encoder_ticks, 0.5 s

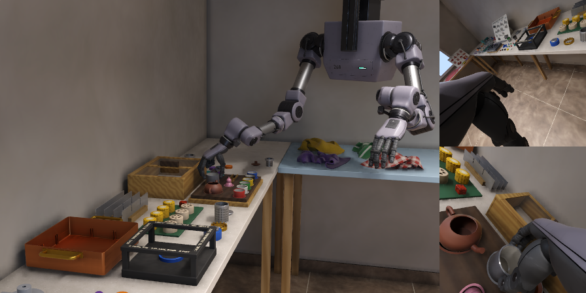R joints 29 -3 53 -32 -56 53, 630 -303 68, 0 0 -100, 76 -65 0, 52, tips 15 12 124, 23 79 125, 5 78 125, -12 43 56, -28 40 51. L joints 25 25 92 25 -80 1, 593 425 246, 0 0 -100, -100 0 0, 96, tips 15 12 123, 26 -105 124, 5 -106 125, -16 -106 122, -40 -102 103. Torso joints 612. Base. Camera 2138 1174 628, -71 -67 -20, -69 72 0
2376,2013,2648,1686,1413,2653,52,15,12,124,23,79,125,5,78,125,-12,43,56,-28,40,51,2333,2334,3096,2332,1139,2058,96,15,12,123,26,-105,124,5,-106,125,-16,-106,122,-40,-102,103,612,0,0,2048

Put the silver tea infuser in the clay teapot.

2360,2009,2744,1705,1340,2612,65,15,7,124,24,86,125,5,86,125,-12,40,63,-27,38,56,2333,2334,3096,2332,1138,2058,96,15,12,123,26,-105,124,5,-106,125,-16,-106,122,-40,-102,103,612,0,0,2048
